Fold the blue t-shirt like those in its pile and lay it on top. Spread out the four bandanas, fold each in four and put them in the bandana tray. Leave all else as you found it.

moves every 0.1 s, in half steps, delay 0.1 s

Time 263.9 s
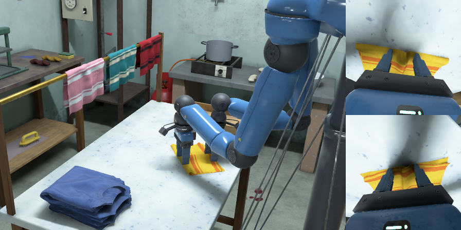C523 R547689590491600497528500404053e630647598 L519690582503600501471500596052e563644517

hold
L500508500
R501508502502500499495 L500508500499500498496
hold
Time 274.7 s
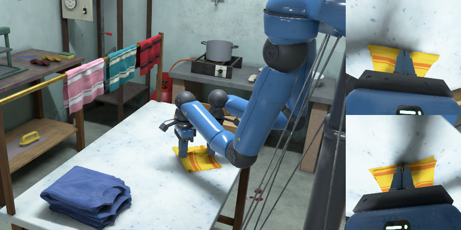C523 R546683590496600500528501404006e625647597 L519683582501600501471500596002e562644518

R493458499502500506500 L495458498505500507500
R491456499503500512500 L491458499509500507500
R488458498504500516500 L488458498511500506500
R486460497503500518500 L488458496514500507500
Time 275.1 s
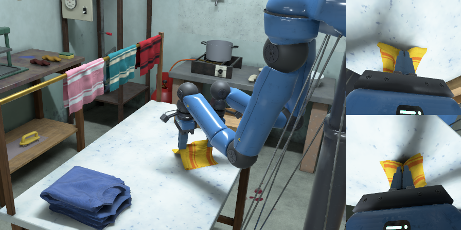C523 R545675590490599501528504404006e624647597 L517675582496600506472493596002e563644517

R484460498503500518500 L484460498514500507500
R482462499504502516500 L482462499513500506500
R481466497503502512500 L482468499510500504500
R482472499502500510500 L482474499510500503500
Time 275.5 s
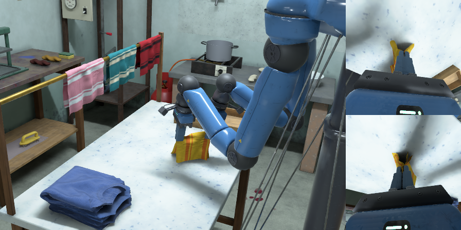C523 R541666590477597504526510404006e624647598 L514666581491598516472482594002e563644516

R487480499501500508500 L485480500508500503500
R490486497 L488486498505500502500
R496492500501502502500 L495492498
hold
